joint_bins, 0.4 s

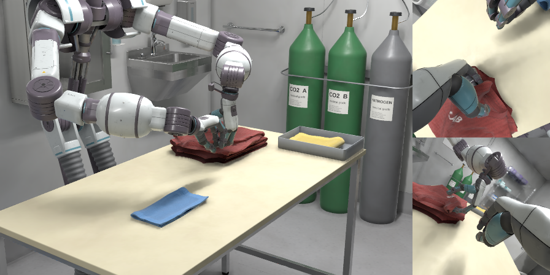R joints 69 42 -64 78 129 -54 -80, 739 -98 127, 5 49 -87, 9 86 49, 6, tips 21 44 153, 29 72 154, 6 71 155. L joints 85 32 -83 91 80 -91 57, 613 61 106, -72 1 -69, -69 1 72, 60, tips 21 -18 153, 30 -98 155, 6 -99 155. Torso joints 527. Base. Camera 1875 -1728 764, -56 78 -29, 81 58 0

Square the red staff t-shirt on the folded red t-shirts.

128 128 128 128 128 128 128 14 128 128 128 128 128 128 128 128 128 127 129 128 131 125 130 129 110 128 124 128 128 132 128 128 132 128 128 128 128 128
